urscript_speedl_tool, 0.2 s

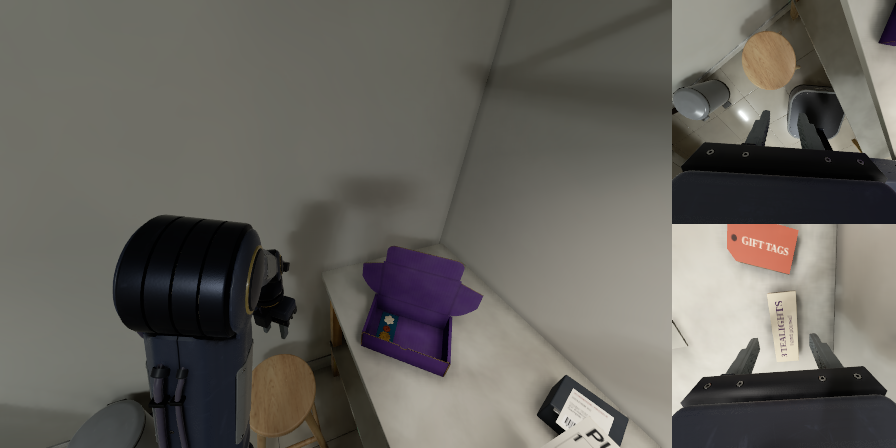R 773 704 -156, 0 100 0, 97 0 25, 72. L -155 593 379, -2 100 0, 94 1 -33, 40. Base. Camera 761, 0 57 82, 100 0 0

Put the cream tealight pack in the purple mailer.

speedl(in_tool([0.013, -0.002, 0.091, 0.00, 0.00, 0.00]), a=5) # right
rq_move(114) # right
speedl(in_tool([0.000, 0.000, 0.000, 0.00, 0.00, 0.00]), a=5) # left
rq_move(163) # left
set_base([0.000, 0.000, 0.00])
